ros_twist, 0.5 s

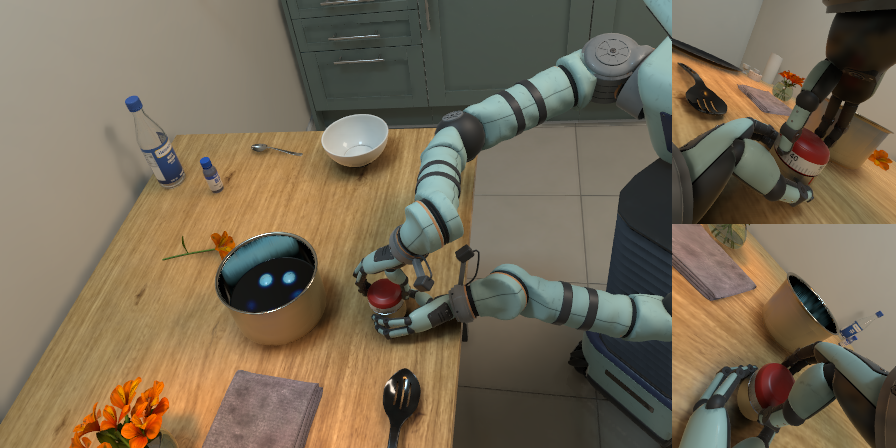R 727 -187 55, 0 1 -100, 61 -79 0, 56, tips 11 5 104, 18 74 105, 3 73 105. L 728 -184 18, 33 -90 -29, -94 -34 0, 56, tips 14 -3 105, 18 -72 105, 3 -72 105. Camera 1008 395 874, -26 -67 -70, -83 53 -19

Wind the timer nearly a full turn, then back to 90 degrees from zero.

right_twist: {linear: {x: 0.003, y: 0.003, z: 0.001}, angular: {x: 0.00, y: -0.01, z: -0.91}}
right_gripper: {position: 0.041}
right_thumb: {thumb_x: 0.002, thumb_y: 0.001, thumb_z: 0.001}
right_index: {index_x: 0.000, index_y: 0.000, index_z: 0.000}
right_middle: {middle_x: 0.000, middle_y: 0.000, middle_z: 0.000}
left_twist: {linear: {x: 0.000, y: 0.000, z: 0.000}, angular: {x: 0.00, y: 0.00, z: 0.00}}
left_gripper: {position: 0.041}
left_thumb: {thumb_x: -0.002, thumb_y: 0.000, thumb_z: 0.002}
left_index: {index_x: 0.000, index_y: 0.000, index_z: 0.000}
left_middle: {middle_x: 0.000, middle_y: 0.000, middle_z: 0.000}
